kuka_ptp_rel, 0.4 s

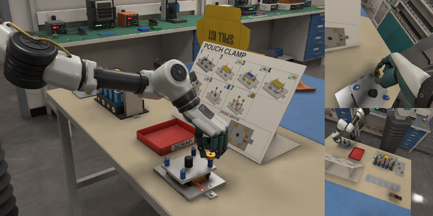R joints -4 64 57 33 -54 70, 275 -805 79, 0 0 -100, 12 -99 0, 9, tips 9 29 124, 21 63 126, 7 44 76, -10 40 68, -20 39 61. Torso joints 415. Base. Camera -400 -1070 514, 79 47 -40, 51 -86 -1

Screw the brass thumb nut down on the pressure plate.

PTP_REL {A1 0.09, A2 -0.04, A3 -0.06, A4 -0.04, A5 -0.01, A6 -0.07}
GRIP(13.2)
SET_thumb({thumb_x -0.3, thumb_y -13.6, thumb_z 2.9})
SET_index({index_x -3.6, index_y 13.1, index_z 3.0})
